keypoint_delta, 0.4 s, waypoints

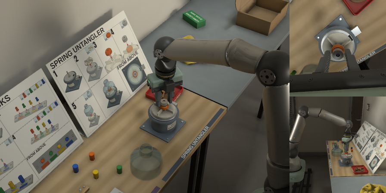R 67 1001 1066, 0 100 0, 93 0 37, 34. Camera 1125, 0 68 74, 100 0 0

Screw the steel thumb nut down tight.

R500502500531499521470500479
